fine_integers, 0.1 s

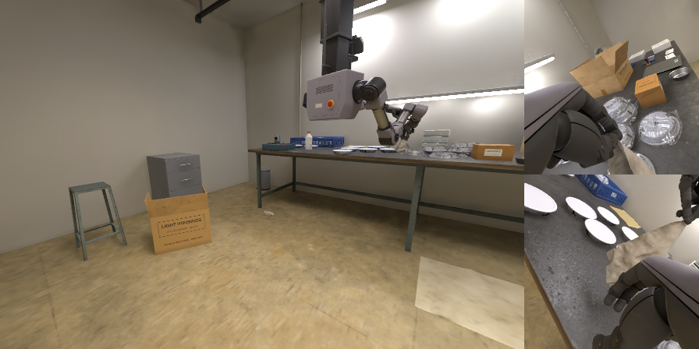R 604 -186 952, 6 7 -100, 71 70 9, 38, tips 15 20 124, 23 73 125, 5 74 125, -11 40 66, -27 37 59. L 765 -68 1088, 12 -35 -93, -66 67 -33, 0, tips 15 -54 119, 21 -58 126, 5 -42 118, -12 -43 55, -28 -40 51. Base. Camera -1119 -854 1037, 55 81 -21, 83 -56 -2
60418,-18613,95162,11956,28719,1284,3794,1529,2014,12433,2279,7264,12547,500,7351,12542,-1132,4019,6587,-2699,3735,5918,76509,-6813,108778,11232,-28558,5822,0,1543,-5419,11876,2140,-5830,12639,500,-4158,11786,-1177,-4276,5541,-2770,-3994,5104,0,0,0

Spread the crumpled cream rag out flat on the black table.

60442,-18609,95153,11959,28715,1288,3786,1521,2024,12430,2287,7257,12550,500,7347,12545,-1151,4017,6597,-2729,3730,5851,76567,-6615,108729,12863,-26873,5944,20,1987,-7533,10511,1939,-3506,11607,500,-3846,11579,-1164,-4258,5562,-2734,-3945,5128,11,-12,-2
